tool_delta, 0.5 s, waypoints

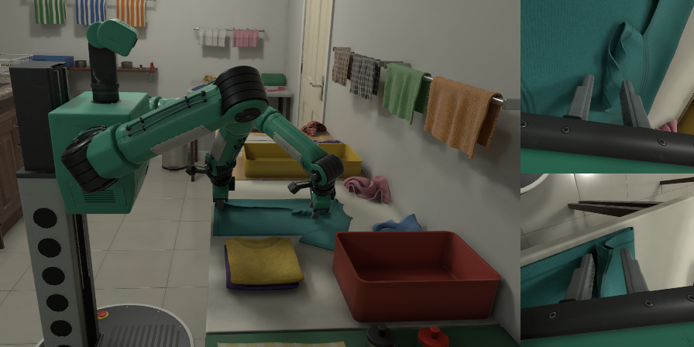R -111 577 1307, -5 84 54, -8 -54 84, 32. L 192 577 1256, -5 85 53, -8 -53 84, 32. Base. Camera 610, 1 34 94, 100 -3 0

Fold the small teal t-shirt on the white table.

R500467432527500500500 L501493448527499500500 B500500500
